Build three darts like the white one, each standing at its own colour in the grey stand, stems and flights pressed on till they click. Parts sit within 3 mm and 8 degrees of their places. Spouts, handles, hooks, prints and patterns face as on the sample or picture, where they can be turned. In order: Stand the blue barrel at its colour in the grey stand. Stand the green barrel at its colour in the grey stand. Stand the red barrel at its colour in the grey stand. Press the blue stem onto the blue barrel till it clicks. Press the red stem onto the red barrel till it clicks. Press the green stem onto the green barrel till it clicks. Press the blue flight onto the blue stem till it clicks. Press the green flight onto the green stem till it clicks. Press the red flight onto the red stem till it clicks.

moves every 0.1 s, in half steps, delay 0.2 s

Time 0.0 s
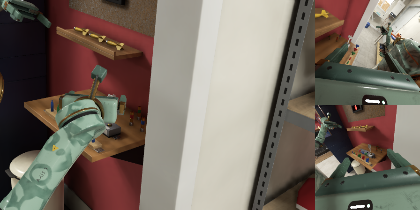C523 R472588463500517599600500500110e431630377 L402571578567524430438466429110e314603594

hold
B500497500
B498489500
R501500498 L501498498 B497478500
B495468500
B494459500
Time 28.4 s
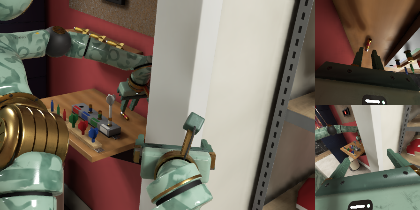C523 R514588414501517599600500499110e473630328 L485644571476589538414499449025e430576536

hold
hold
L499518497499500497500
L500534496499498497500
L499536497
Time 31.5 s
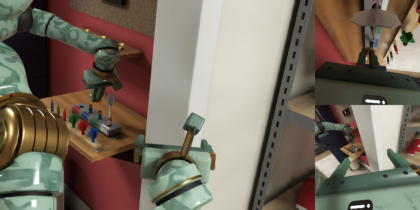C523 R514588414501517599600500499110e473630328 L456633562485594530416503447011e396563551

L476502489474490475500
L477502492472490474500
L479500493472492474500
L480500495473492472500
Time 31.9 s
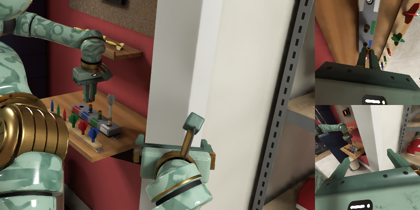C523 R514588414501517599600500499110e473630328 L452633560499599513420507441011e380568554

L481502498475492473500
L482502501474490475500
L486500507474490475500
L488500512473490472500
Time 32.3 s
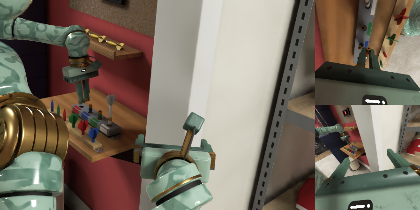C523 R514588414501517599600500499110e473630328 L448633559518598495425510434011e366573553

L490500513473492472500
L491500516472492474500
L494498517472492474500
L496498518475490473500
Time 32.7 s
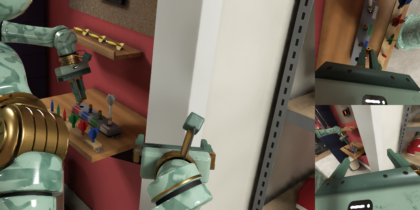C523 R514588414501517599600500499110e473630328 L446633563539589476433510427011e357577551

L496498518475490473500
L496498518472490474500
L496498518474492475500
L498498519475492473500
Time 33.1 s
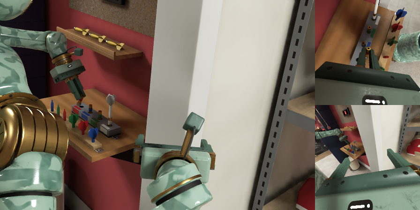C523 R514588414501517599600500499110e473630328 L445633567557573463440507420011e353580549

L497496521473490472500
L496496524472490474500
L496498524476492476500
L496498523479494477500
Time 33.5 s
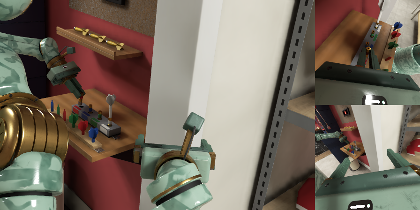C523 R514588414501517599600500499110e473630328 L444632571571556456446504416011e352584549

L496498518483494484500
L496502514489496491500
L499510508494498495500
L499516502
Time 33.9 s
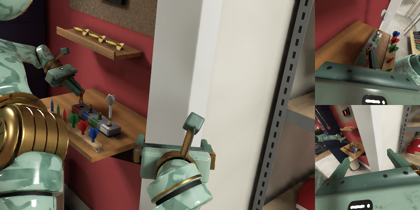C523 R514588414501517599600500499110e473630328 L444632575579541453449500414011e355587549

hold
L501504498
hold
hold
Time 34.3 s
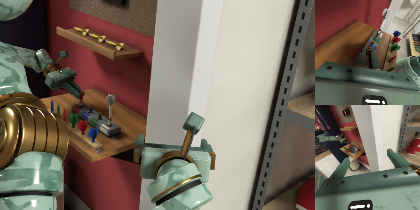C523 R514588414501517599600500499110e473630328 L444634575579539453449499414011e356588549

hold
L498500499
L500504500
L500510500
L500512500
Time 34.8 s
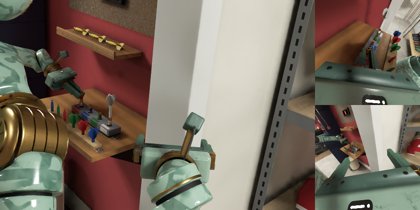C523 R514588414501517599600500499110e473630328 L444635575579539453449499414011e356589550

L500510500
L498510499
L498510499
L498512499
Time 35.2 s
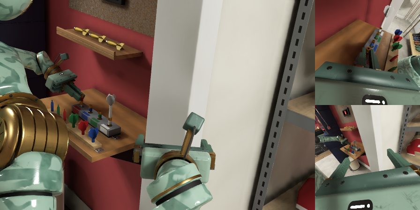C523 R514588414501517599600500499110e473630328 L444638576579539453449499414011e357590550

L501510498
L501510498
L500510500
L498510499
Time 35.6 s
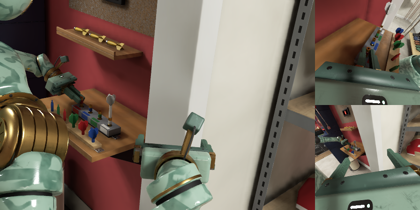C523 R514588414501517599600500499110e473630328 L444640575579539453449499414011e358591550

L498508499
hold
hold
hold
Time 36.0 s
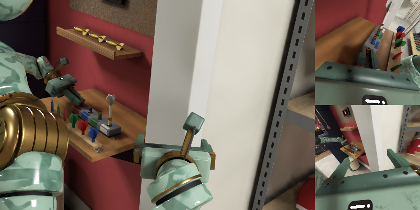C523 R514588414501517599600500499110e473630328 L444641576579539453449499414011e358592550

L500500500502500501514
hold
L500500500500500500500
hold
hold
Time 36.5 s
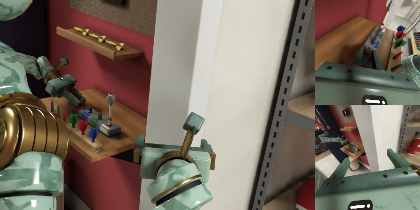C523 R514588414501517599600500499110e473630328 L444642576579540454450500414025e358592550

hold
L493482501
L486466502501496503497
L476460500502490510500
L466462493502484514500
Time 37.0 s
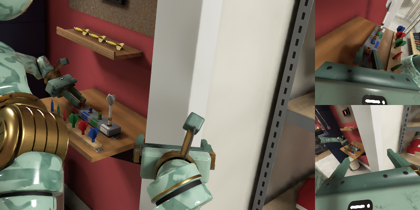C523 R514588414501517599600500499110e473630328 L443640576579540454450499414025e356590549

L459470488504478520500
L456476485505474522500
L457482483505472522500
L457488483503474521500
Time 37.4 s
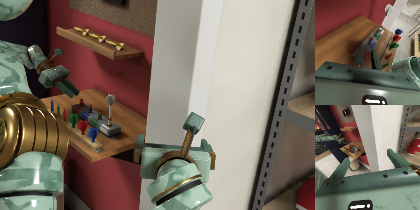C523 R514588414501517599600500499110e473630328 L436633574579551465462496408022e341581544

L458494485503474523500
L458500485503474523500
L458508485504472524500
L460516486505472522500
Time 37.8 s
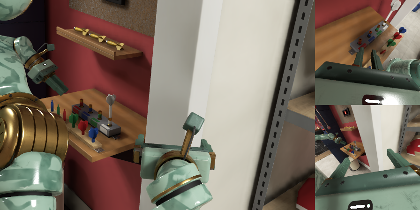C523 R514588414501517599600500499110e473630328 L427631571574564482482495402022e330575537

L466530489503474521500
L475540493503476521500e491496491
L488546497502478519500
L501544498502484514500
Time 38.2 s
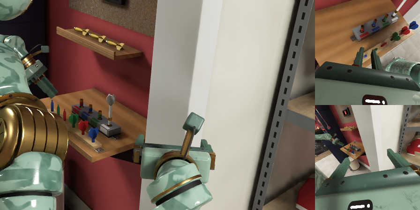C523 R514588414501517599600500499110e473630328 L419636568565576498502496400022e325572533

L505538498501492507500
L507528499
L504516502
hold
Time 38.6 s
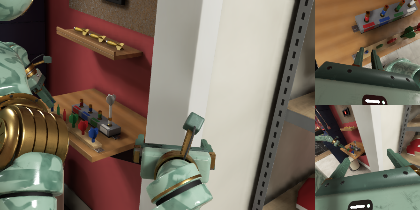C523 R514588414501517599600500499110e474630328 L420645568558581505511499401022e328573535

hold
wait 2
L500500500500500500495
L500500500500500500478
hold
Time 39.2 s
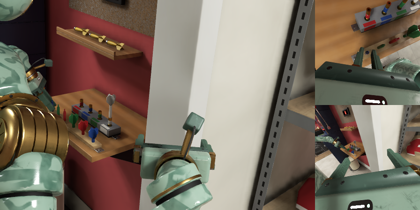C523 R514588414501517599600500499110e474630328 L420646568558581506511499401021e328574535

L500500500
hold
hold
hold
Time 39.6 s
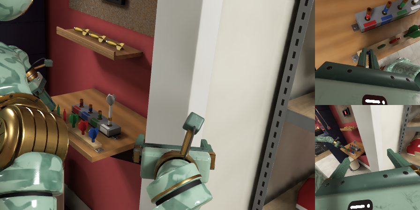C523 R514588414501517599600500499110e474630328 L420646569558581506511499401009e328574535

L501488498
L503476499500498500500
L516470499
L537468497500496500500
L560468494500492500500
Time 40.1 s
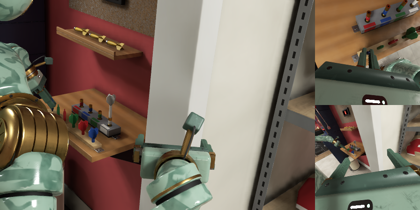C523 R514588414501517599600500499110e474630328 L422642568558581506513499401009e328573535

L578466494500488500500
L587466491500486500500
L590468490502486501500
L586468489503486499500
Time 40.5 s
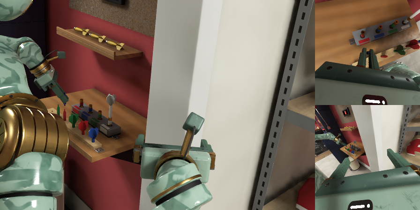C523 R514588414501517599600500499110e474630328 L438635567556582511521498402009e336578542

L580472488501488498500e569518531
L561480491501492498500
L539488496
L517502497500498500500
